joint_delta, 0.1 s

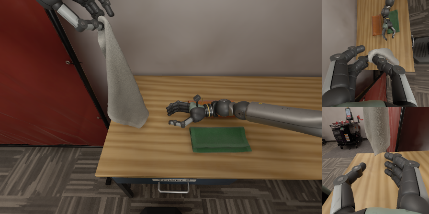R joints 73 49 -107 91 1 49 151, 524 -47 932, -8 98 -17, 100 8 -1, 44, tips 0 -32 145, 23 30 147, 0 30 147, -23 30 147. L joints 134 53 -92 101 -73 39 145, 527 156 1310, 27 -57 -77, -91 9 -39, 0, tips 0 1 141, 23 -33 147, 0 -14 148, -23 -24 147. Torso joints 720. Base. Head 0 49. Camera 133 0 1444, 66 0 -75, 0 -100 0

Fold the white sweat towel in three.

R485460510456504543502501t500500500i500500500m500500500r500500500 L521491483491505512504500t500489494i500500500m500517493r500500500 B500500500 E500501
